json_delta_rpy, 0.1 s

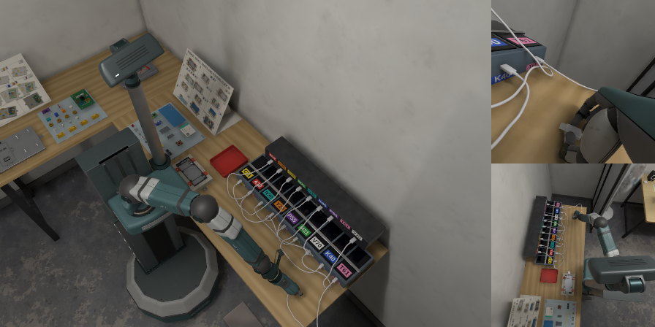R 671 317 -2, 1 32 -95, 100 4 3, 5, tips 17 32 107, 18 60 107, 7 44 66. Base. Camera 992 -143 1703, -46 34 -82, 63 78 -3

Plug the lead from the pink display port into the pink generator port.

{"arm": {"position": {"x": 1.2, "y": 0.6, "z": 0.4}, "rotation": {"roll": 5.5, "pitch": -0.4, "yaw": -4.8}, "grip": 0.02, "thumb": {"thumb_x": 0.1, "thumb_y": 1.2, "thumb_z": -0.3}}}
